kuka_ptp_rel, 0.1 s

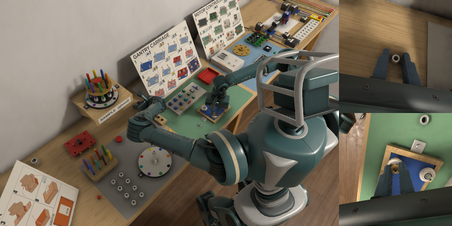R joints 94 11 -108 95 -87 73 118, 412 9 896, 0 0 -100, 57 82 0, 14. L joints 85 44 -118 84 25 -56 -74, 635 357 865, 70 38 -60, 47 -88 -1, 23. Torso joints 402. Base. Camera -279 531 1946, 58 -23 -78, -37 -93 0

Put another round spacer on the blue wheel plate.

R: PTP_REL {A1 -0.03, A2 0.09, A3 -0.02, A4 -0.07, A5 -0.01, A6 -0.02, A7 -0.16}
R: GRIP(28.6)
L: GRIP(23.4)
